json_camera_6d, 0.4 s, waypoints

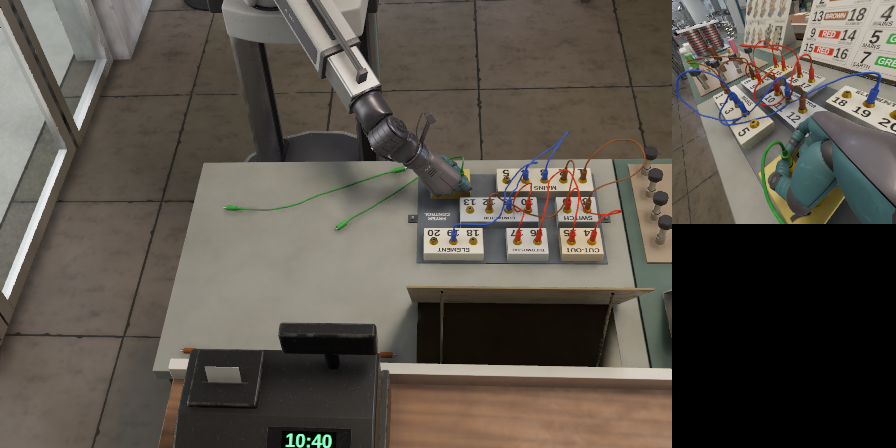R 295 -109 1960, 57 4 82, 51 76 -40, 0, tips 19 38 103, 20 57 103, 7 33 70, -8 29 65, -17 31 57. Base. Camera 1484, -9 -64 -76
{"arm": {"position": [0.295, -0.109, 1.960], "rotation": [0.640, -0.647, -0.415, 0.513, 0.761, -0.396], "gripper": 0.000, "thumb": [0.019, 0.038, 0.103], "index": [0.020, 0.057, 0.103], "middle": [0.007, 0.033, 0.070], "ring": [-0.008, 0.029, 0.065], "little": [-0.017, 0.031, 0.057]}, "base": [0.000, 0.000, 0.000]}

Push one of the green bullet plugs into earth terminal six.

{"arm": {"position": [0.294, -0.108, 1.964], "rotation": [0.648, -0.644, -0.406, 0.515, 0.764, -0.389], "gripper": 0.000, "thumb": [0.019, 0.037, 0.103], "index": [0.019, 0.058, 0.103], "middle": [0.007, 0.032, 0.070], "ring": [-0.008, 0.028, 0.065], "little": [-0.016, 0.030, 0.058]}, "base": [0.000, 0.000, 0.000]}
